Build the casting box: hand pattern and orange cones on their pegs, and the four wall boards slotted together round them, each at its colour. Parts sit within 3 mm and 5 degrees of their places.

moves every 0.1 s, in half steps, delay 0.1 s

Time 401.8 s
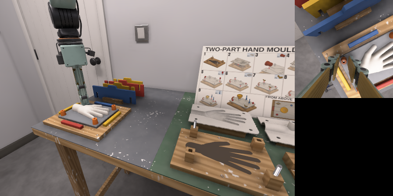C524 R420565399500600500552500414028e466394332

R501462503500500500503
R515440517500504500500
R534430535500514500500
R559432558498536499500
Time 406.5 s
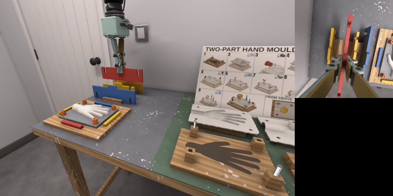C524 R460538438500600500461500408009e494391344

R495488490
R489476474
R474476440
R461484407
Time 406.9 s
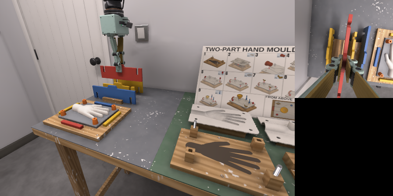C524 R458536435500600500461500408009e494388341

R454494387
R450502381
R450512381
R449516383
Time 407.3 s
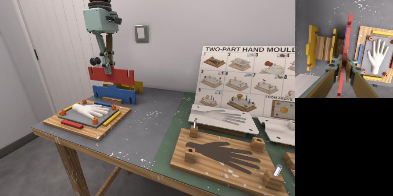C524 R449534412500600502461502408009e489377327

R451518384
R451522384
R452524382
R452526387
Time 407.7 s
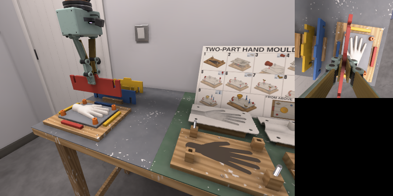C524 R438538387501600502461502408009e483370315

R457528397
R463528413
R475526443
R486518469
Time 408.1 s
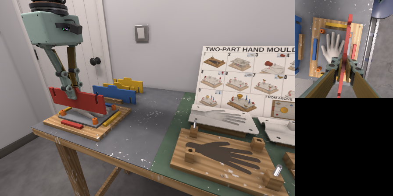C524 R429544364501600502461502408009e475368305

R494512489
hold
hold
hold
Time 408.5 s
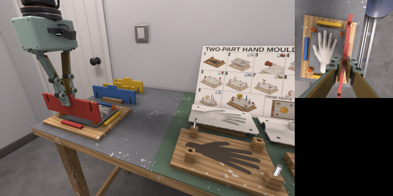C524 R427547360500600500461500408009e473369305

R500504500500502500500
R500510500
R500516500
R500518500
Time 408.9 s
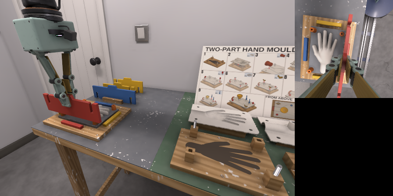C524 R427548360500600500460500408009e472370306

R500522500
R500528500
R500528500
R500522500
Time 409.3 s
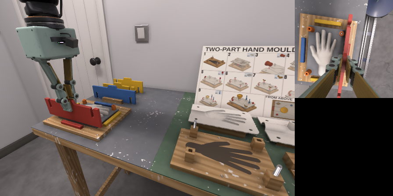C524 R427553360500600500460500408009e470372308

R500514500
R500512500
hold
hold
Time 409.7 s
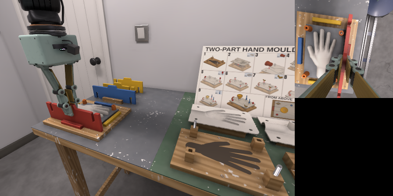C524 R427557360500600500460500408009e469374310

R502504501500500500515
hold
hold
R500504500
hold
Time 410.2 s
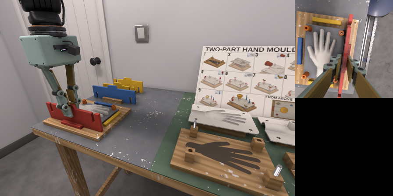C524 R427558360500600500460500408024e469375311

hold
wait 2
R500484500
R500464500500500500506
R501436498
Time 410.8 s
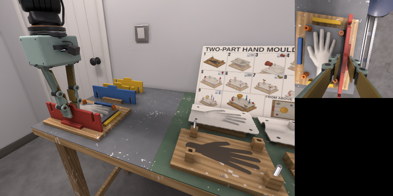C524 R427557360500600500460500408024e469374310

R500422504
R507434531
R516462564
R524486598
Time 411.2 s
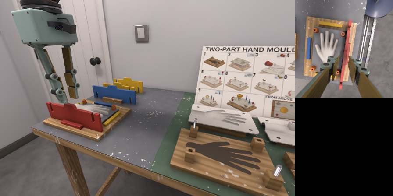C524 R427542362500600501461500408030e476367304

R528496614
R529504623
R529506623
R531508624
